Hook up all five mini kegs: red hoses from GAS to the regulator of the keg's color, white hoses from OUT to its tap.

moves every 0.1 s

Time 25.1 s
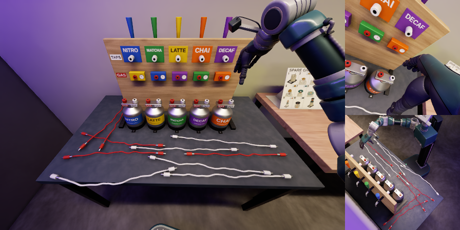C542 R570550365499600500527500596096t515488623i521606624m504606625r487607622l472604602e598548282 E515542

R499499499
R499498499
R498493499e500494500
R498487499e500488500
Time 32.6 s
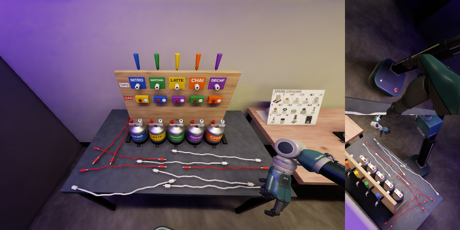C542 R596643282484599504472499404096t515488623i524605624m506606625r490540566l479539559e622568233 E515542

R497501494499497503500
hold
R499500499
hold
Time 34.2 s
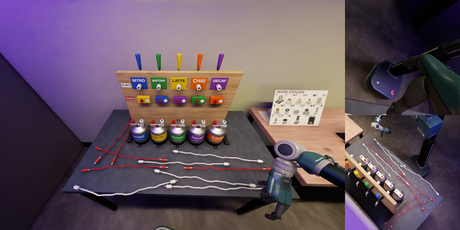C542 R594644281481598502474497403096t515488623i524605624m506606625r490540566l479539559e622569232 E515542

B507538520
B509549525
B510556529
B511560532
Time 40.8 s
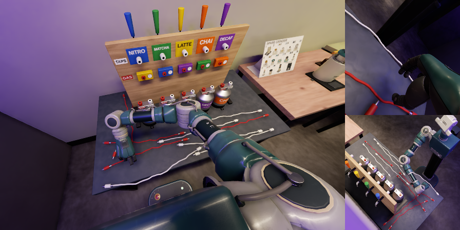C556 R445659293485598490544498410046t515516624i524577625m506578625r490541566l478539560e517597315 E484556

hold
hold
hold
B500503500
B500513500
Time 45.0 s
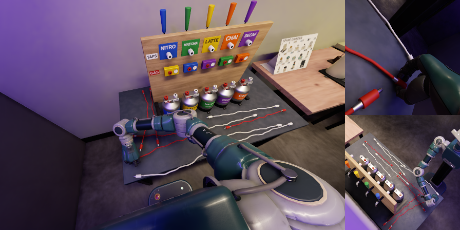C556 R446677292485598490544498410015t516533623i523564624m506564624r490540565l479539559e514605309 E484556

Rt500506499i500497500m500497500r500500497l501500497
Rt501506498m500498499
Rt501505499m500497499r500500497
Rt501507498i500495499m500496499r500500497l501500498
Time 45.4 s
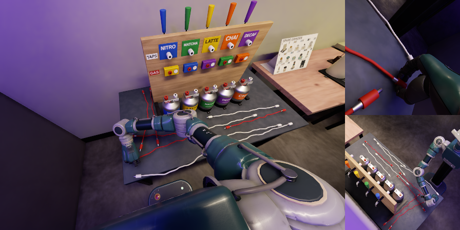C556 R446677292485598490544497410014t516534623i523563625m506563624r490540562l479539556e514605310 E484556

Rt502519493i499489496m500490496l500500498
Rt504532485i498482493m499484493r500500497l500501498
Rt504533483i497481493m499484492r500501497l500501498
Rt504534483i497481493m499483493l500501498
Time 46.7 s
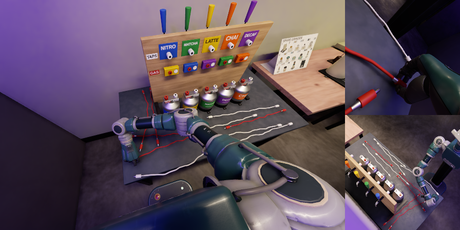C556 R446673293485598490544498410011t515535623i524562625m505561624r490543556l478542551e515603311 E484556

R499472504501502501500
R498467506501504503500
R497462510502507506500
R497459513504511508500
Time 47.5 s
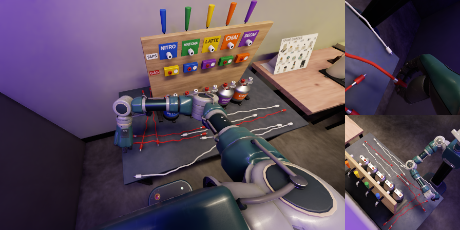C556 R443641304463593509513515402011t515535623i524562625m505561624r490543556l478542551e534592322 E484556

R495460518507520513500
R495459519507521512500
R494458520507521511500
R493457522507521510500
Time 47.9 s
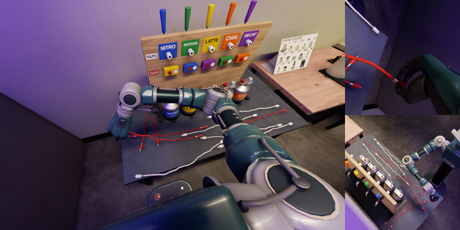C556 R440622313454583532478525406011t515535623i524562625m505561624r490543556l478542551e544587324 E484556

R494457525506522509500
R495458526506522507500
R496460528506521505500
R498462530505520503500
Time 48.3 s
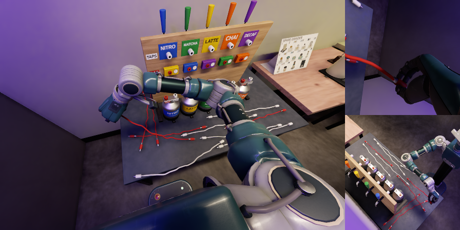C556 R439604326460574554447529421011t515535623i524562625m505561624r490543556l478542551e546580326 E484556

R503471530503517502500
R507480528502515501500
R513492527502514499500
R518500527501514498500
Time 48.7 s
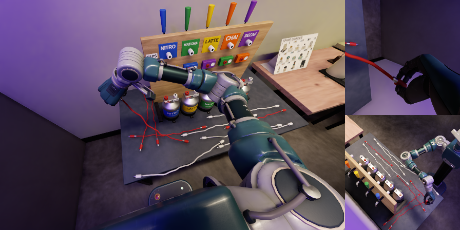C556 R443595340473571565429531437011t515535623i524562625m505561624r490543556l478542551e548574328 E484556

R526508528500515496500
R533514528500517494500
R536516528498518492500e519496498
R538515528496518491500
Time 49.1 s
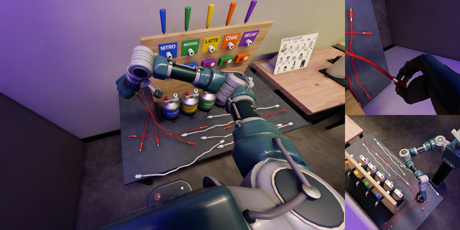C556 R457600353496574568418536456011t515535623i524562625m505561624r490543556l478542551e555573327 E484556

R538512528495517488500
R538510528493516486500
R539508529491516485500
R539507529490516484500
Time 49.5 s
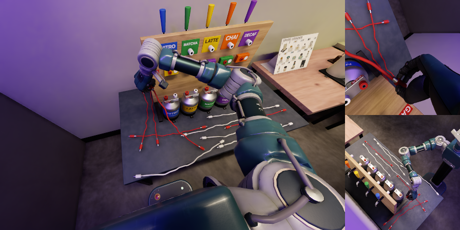C556 R474604364523578559417547470011t515535623i524562625m505561624r490543556l478542551e558570327 E484556

R537506528490513484500
R535505528491510486500i497479491
R532504526493508489500
R527503524495505493500
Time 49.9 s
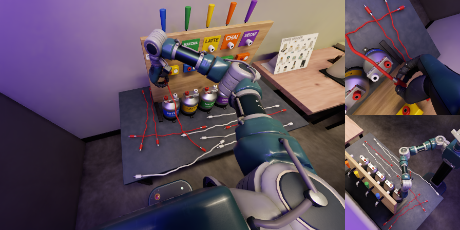C556 R493607377551577539424561478011t515535623i525561625m505561624r490543556l478542551e555566328 E484556

R520502522497503495500
R514501520499502497500
R506500517500501498500
R500500514
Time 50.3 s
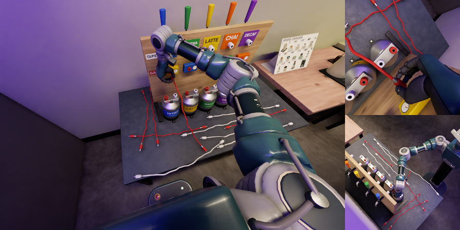C556 R500608386556576534426564478011t515535623i526561625m505561624r490543556l478542551e552565328 E484556

R498499507
R499499501500500500500
hold
hold
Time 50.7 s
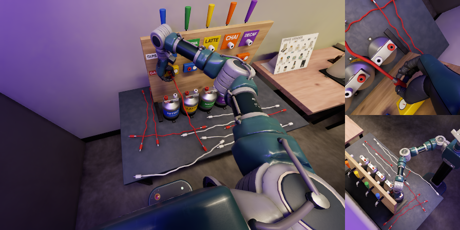C556 R500608389556576534427564478011t515535623i526561625m505561624r490543556l478542551e551564329 E484556

hold
hold
hold
R498499498
hold
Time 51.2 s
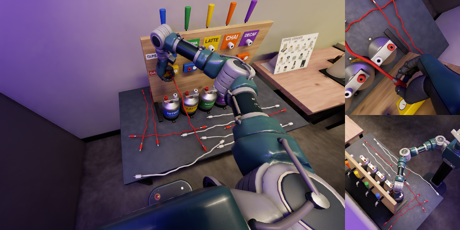C556 R500608389556576534427564478011t515535623i526561625m505561624r490543556l478542551e550564329 E484556

R499499498
Rt505533483i494479490m501484492
hold
R499499500501501500500
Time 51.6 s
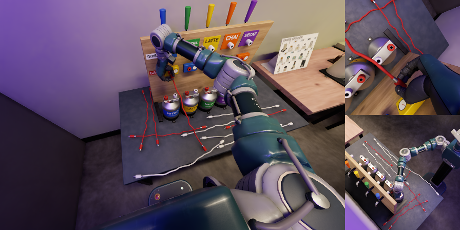C556 R500608389556576534427564478011t516535623i519561624m507560623r490543556l478542551e551564329 E484556

R498499502502503501500t504534482i501481492m499487494
R497499504502503501500
R497499504
R497499504t501535482i499479491m499488495
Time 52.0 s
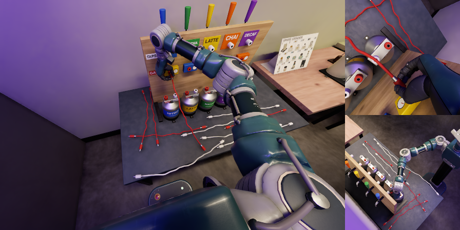C556 R499608391556575534425564482011t518535623i522562625m507559624r490543556l478542551e549564329 E484556

R498499504
R498499502
R499499501t500534483
hold
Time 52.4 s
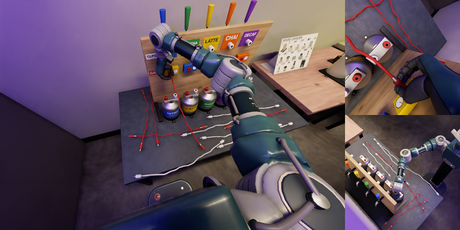C556 R498608392556575534425564482011t518535623i523562625m507560624r490543556l478542551e548564330 E484556

Rt500532483i497480491m498488494
hold
Rt499532484i497480492
R500499498
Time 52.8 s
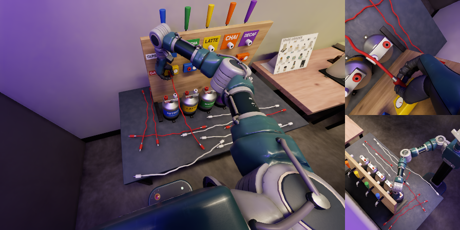C556 R498608392556575534425564482011t518535623i524562625m506560624r490543556l478542551e548564330 E484556

R501499493t499533483i496479491m499487493e509498498
R502499491
Rt503532484i497480491
R500499496m500484492
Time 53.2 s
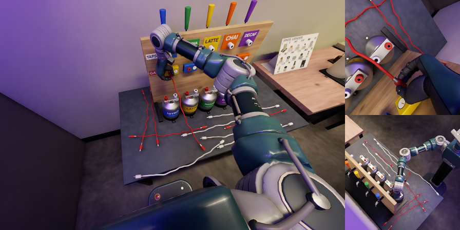C556 R499608390556575534425564482011t514536623i520562625m506561624r490543556l478542551e550564329 E484556

hold
Rt503533483
Rm498486493
hold
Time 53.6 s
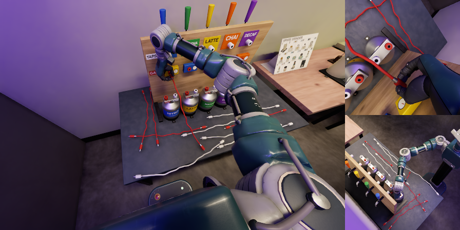C556 R499608389556575534425564482011t515535623i521561625m508561624r490543556l478542551e551564329 E484556

hold
hold
hold
Rt504533483m498485493
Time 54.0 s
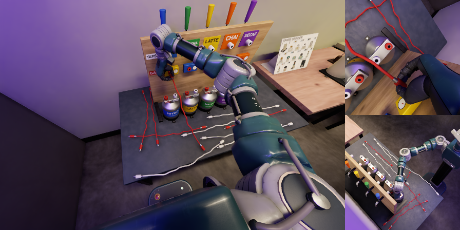C556 R499608389556575534425564482011t514536623i521561625m508561624r490543556l478542551e551564329 E484556

hold
hold
hold
R499499499499498499500m499484492
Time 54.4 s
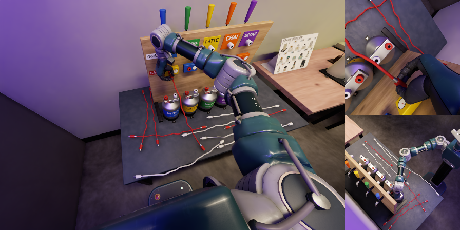C556 R499608389556575534425564482011t515536623i521562625m507561624r490543556l478542551e551564329 E484556

R499498500497497499500
R498498502
R498499504
R498499504
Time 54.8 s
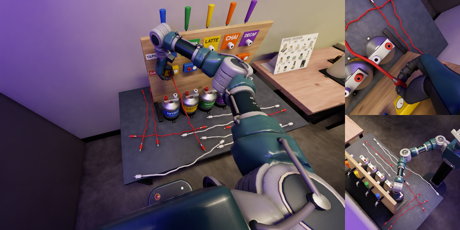C556 R499608391556576534426564478011t515536623i521561625m508561624r490543556l478542551e548563329 E484556

R498499503
hold
R499499500
hold
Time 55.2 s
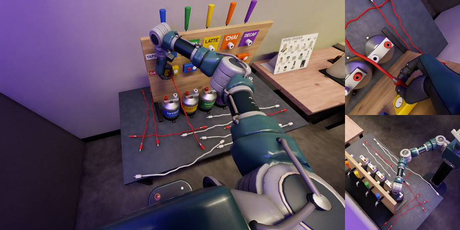C556 R499608392556576533426564478011t515536623i521561625m508561624r490543556l478542551e547563330 E484556

hold
R499499502
R498499505
R498498508501499500500
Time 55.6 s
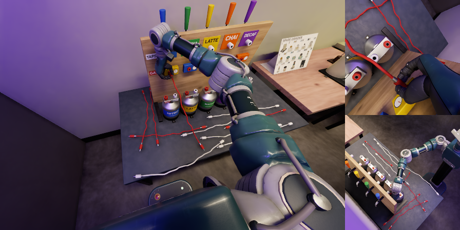C556 R498608393556576533426564478011t516536623i521562625m508561624r490543556l478542551e546563330 E484556

R499497510
R499497509
R500497510
Rt503533482i499481493
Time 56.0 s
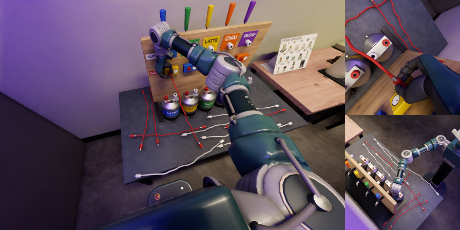C556 R498608396556576533427564477011t518537623i522563625m509562624r490543556l478542551e543562331 E484556

R500498508
R500498506
hold
hold
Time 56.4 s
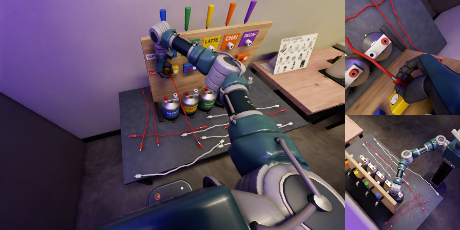C556 R498608396555576534427564477011t519537622i525563625m510563625r490543556l478542551e542562331 E484556

hold
Rt501531483i496479491
hold
hold
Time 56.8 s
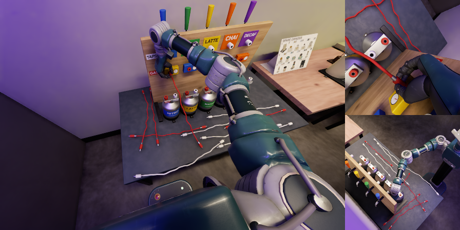C556 R498608396555576534427564477010t519537622i526563625m510563624r490543556l478542551e543562331 E484556

R500499499
R500501495
R500501495
hold
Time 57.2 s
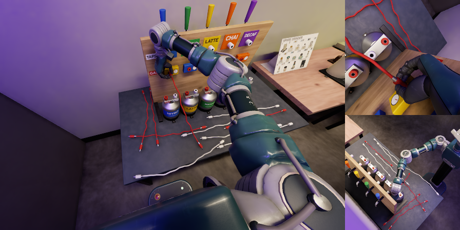C556 R498608395555576535426564478011t518536622i525562625m509562624r490543556l478542551e544563330 E484556

hold
Rt501518493i497490497m498492497
Rt501500500i501500500m500499500
Rt500499500i501501500m500501500
Rt501499500i501502500m501502500
Rt500499500i500502500m501502500
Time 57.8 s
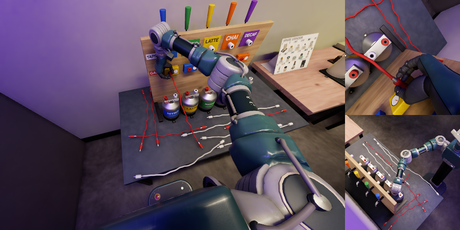C556 R498608395555576535426564478015t517533623i526564625m509563625r490543556l478542551e545563330 E484556

Rt501499500i500503500m501503500
Rt500490500i499508500m499508500r500500503l500499502
Rt499481500i499513500m498513500r500499504l501498505
Rt498480501i499516500m498516500r500498507l500499504
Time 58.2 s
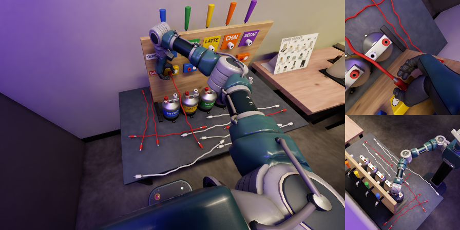C556 R498608394556576534426564478032t517524623i525572625m509572625r490542558l478540553e545563330 E484556

Ri499510500m498511500
Rt499494501r500500503l500500502
Rr500500502
Rr500500502
Rr500500502l501500502
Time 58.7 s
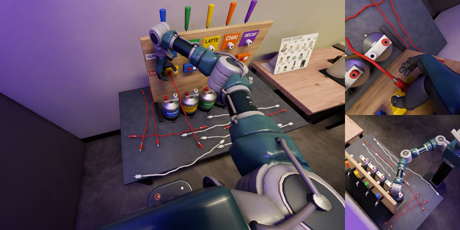C556 R498608395555576534426564478056t515511625i524582625m507582625r490541565l478540558e545563330 E484556

Rr500500502
Rr500500503
R497496497r500499502l500500501
R492490495l500499501
R487486491500501500500
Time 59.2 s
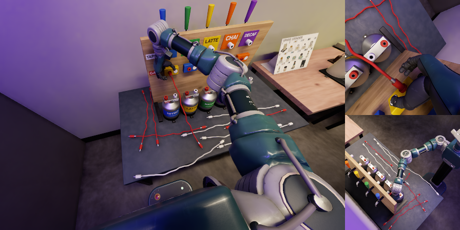C556 R496606393555576534426564478056t515511625i524582625m507582625r490540567l478539559e544562330 E484556

R486485485r500500499
R490490478501503502500
R496499473502506505500
R503509470503510508500
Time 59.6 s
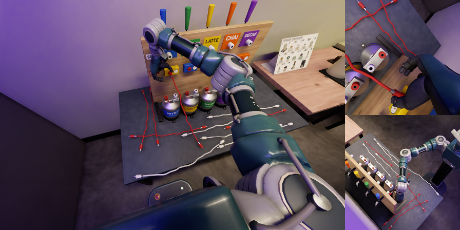C556 R493603384554578533422561484056t515511625i524582625m507582625r490540566l478539560e548562329 E484556

R507516470505514511500e538516492
R509518472506518514500
R509518474506520516500
R510518475507522516500
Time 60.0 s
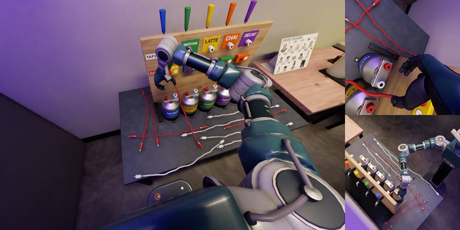C556 R496611374546584528411546509056t515511625i524582625m507582625r490540566l478539560e565570324 E484556

R510518476507522516500
R510518476507522517500
R511519476507523516500
R511519477507523516500
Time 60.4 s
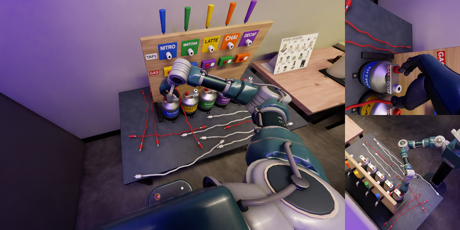C556 R500620362532592524414517547056t515511625i524582625m507582625r490540566l478539560e581579315 E484556

R511520477507523516500
R512520476506523516500
R512520476506523515500
R512520476506523515500
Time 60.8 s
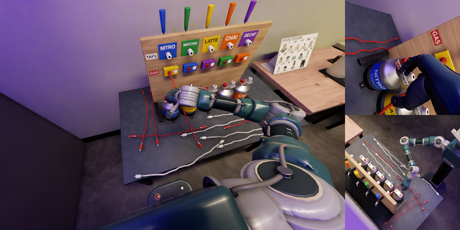C556 R505629353518595525434493575056t515511625i524582625m507582625r490540566l478539560e592586303 E484556

R512520477506524515500
R513521477506524514500
R512521476506524514500e509517477
R513520475506524514500
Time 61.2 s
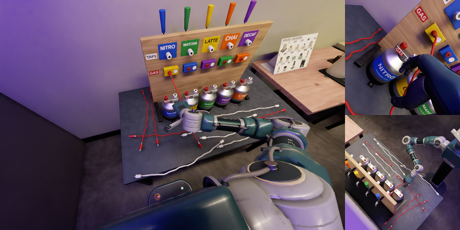C556 R511639343506595530468474591056t515511625i524582625m507582625r490540566l478539560e597594292 E484556

R514519475506524514500
R515519476506524514500
R517518476505525514500
R519516475504525514500e501516477
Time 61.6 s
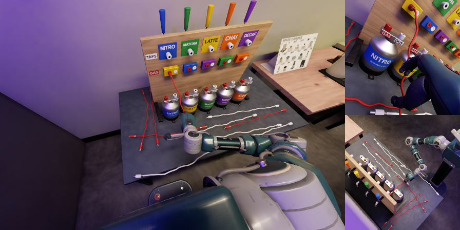C556 R518647333498593537510464593056t515511625i524582625m507582625r490540566l478539560e598602281 E484556

R520515475504525513500e501514478
R520515476504525513500e500513477
R521515476504525513500e499513476
R521516476504525513500e499512476
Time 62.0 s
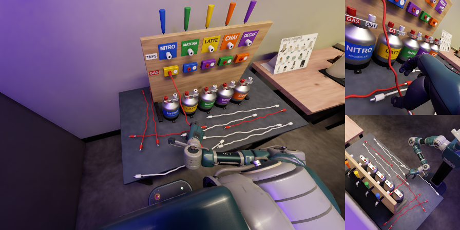C556 R527653322494590544550464579056t515511625i524582625m507582625r490540566l478539560e598608271 E484556

R522516476503525513500e500510476
R522517475502523512500e501507477
R523518475502520510500e504503475
R522519477502516508500e505502469
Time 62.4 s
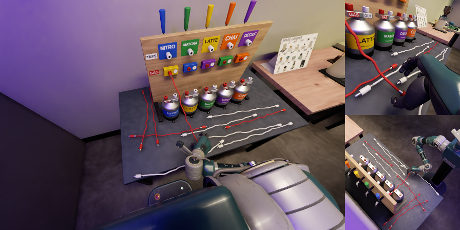C556 R537661312494587550578473557056t515511625i524582625m507582625r490540566l478539560e599612260 E484556

R519519480501511505500e505501465
R515518486500506503500e504499473
R509516494500503501500
R503511500
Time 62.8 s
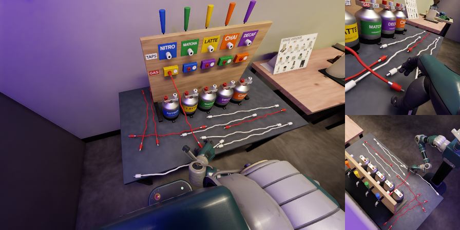C556 R543668308495586551583476549056t515511625i524582625m507582625r490540566l478539560e600612250 E484556

R500505501500500500500
hold
hold
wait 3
R500499501
